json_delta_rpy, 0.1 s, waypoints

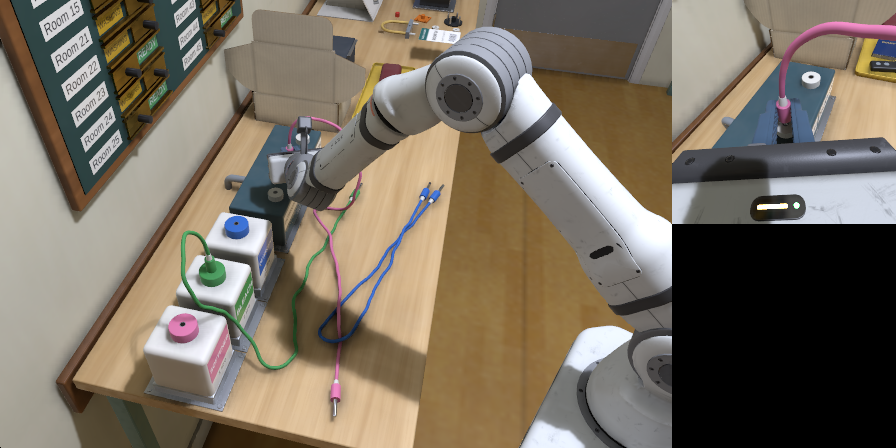R 788 -128 127, 72 -58 -37, -64 -77 -3, 14. Camera 173 573 825, 42 -59 -69, -81 -59 1

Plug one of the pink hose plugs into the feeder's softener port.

{"arm": {"position": {"x": 0.0, "y": 0.0, "z": -34.0}, "rotation": {"roll": 1.5, "pitch": 2.6, "yaw": -0.5}, "grip": 0.00}}
